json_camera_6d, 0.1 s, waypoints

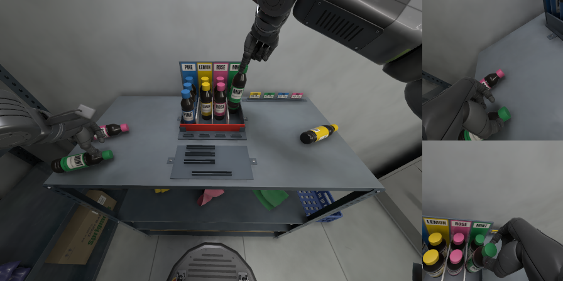R 105 -234 444, -24 53 81, 45 -68 58, 13, tips 16 26 124, 15 64 126, 7 45 62, -10 43 56, -22 42 51. L -337 16 424, 0 65 76, 31 73 -61, 21, tips 15 -21 124, 16 -72 125, 6 -43 74, -10 -40 66, -21 -39 59. Base. Head 2 40. Camera 1291, 0 -67 -74
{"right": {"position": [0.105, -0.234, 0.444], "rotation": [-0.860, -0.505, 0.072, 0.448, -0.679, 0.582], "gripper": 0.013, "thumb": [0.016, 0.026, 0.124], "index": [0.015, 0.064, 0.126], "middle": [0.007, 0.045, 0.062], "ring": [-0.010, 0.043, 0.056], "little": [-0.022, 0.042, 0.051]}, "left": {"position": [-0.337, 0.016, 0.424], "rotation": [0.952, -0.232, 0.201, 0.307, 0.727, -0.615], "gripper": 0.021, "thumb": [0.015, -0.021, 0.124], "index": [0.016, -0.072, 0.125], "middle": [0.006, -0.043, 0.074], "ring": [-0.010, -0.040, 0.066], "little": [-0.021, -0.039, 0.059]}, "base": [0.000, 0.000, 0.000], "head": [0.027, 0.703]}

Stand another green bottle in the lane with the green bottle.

{"right": {"position": [0.109, -0.223, 0.450], "rotation": [-0.874, -0.478, 0.091, 0.438, -0.693, 0.573], "gripper": 0.000, "thumb": [0.017, 0.045, 0.119], "index": [0.018, 0.047, 0.120], "middle": [0.007, 0.045, 0.062], "ring": [-0.011, 0.043, 0.055], "little": [-0.022, 0.042, 0.051]}, "left": {"position": [-0.338, 0.017, 0.424], "rotation": [0.952, -0.233, 0.201, 0.307, 0.727, -0.614], "gripper": 0.022, "thumb": [0.015, -0.022, 0.124], "index": [0.016, -0.072, 0.125], "middle": [0.006, -0.044, 0.073], "ring": [-0.010, -0.041, 0.066], "little": [-0.021, -0.039, 0.058]}, "base": [0.000, 0.000, 0.000], "head": [0.026, 0.687]}
